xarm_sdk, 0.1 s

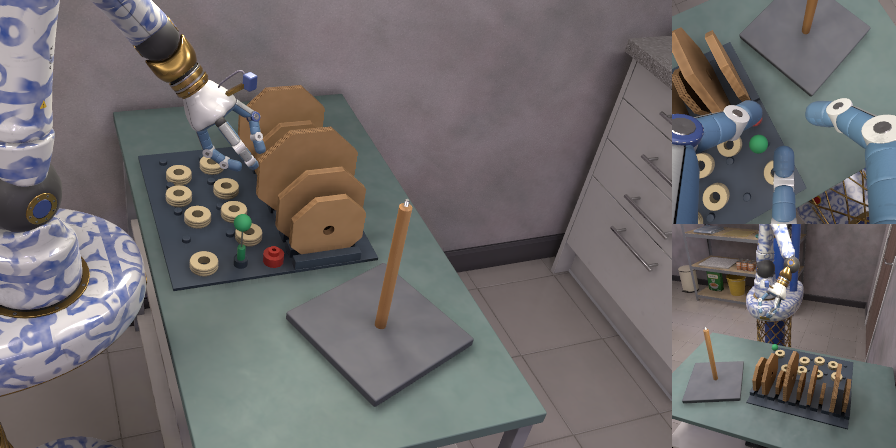R 431 111 297, 53 -35 -77, -79 -53 -30, 39, tips 0 -28 147, 24 14 146, -24 14 146. Base. Camera 43 -947 1091, 37 68 -63, 91 -39 11
arm.set_servo_cartesian([431.0, 110.6, 297.3, -158.7, -33.8, -68.4])
arm.set_gripper_position(232)
arm.move_thumb(0.0, -27.6, 146.9)
arm.move_index(23.6, 13.8, 146.2)
arm.move_middle(-23.6, 13.6, 146.2)
base.move(0.0, 0.0, 0.0)

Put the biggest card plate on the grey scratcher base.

arm.set_servo_cartesian([446.8, 137.6, 284.8, -161.1, -36.7, -57.9])
arm.set_gripper_position(235)
arm.move_thumb(0.0, -28.2, 147.0)
arm.move_index(23.9, 14.1, 146.3)
arm.move_middle(-23.9, 13.8, 146.3)
base.move(0.0, -0.1, 0.0)
